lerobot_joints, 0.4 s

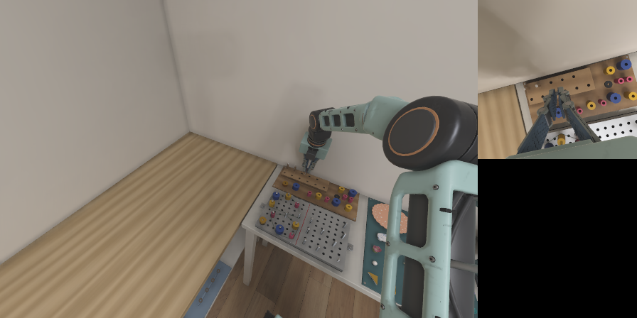R joints -18 45 17 78 -25 46 37, 624 288 89, 27 4 -96, 11 -99 -1, 6. Torso joints 309. Base. Camera -12 185 647, 60 45 -66, 60 -80 0
{"j1.pos": -17.7, "j2.pos": 44.8, "j3.pos": 16.9, "j4.pos": 78.3, "j5.pos": -24.7, "j6.pos": 45.7, "j7.pos": 37.5, "grip.pos": 5, "t1.pos": 309.3, "forward.pos": 0.0, "left.pos": 0.0, "turn_left.pos": 0.0}

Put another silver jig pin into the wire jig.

{"j1.pos": -12.5, "j2.pos": 31.2, "j3.pos": 17.6, "j4.pos": 101.9, "j5.pos": -24.5, "j6.pos": 35.8, "j7.pos": 38.8, "grip.pos": 0, "t1.pos": 308.1, "forward.pos": 0.1, "left.pos": 0.1, "turn_left.pos": 0.0}
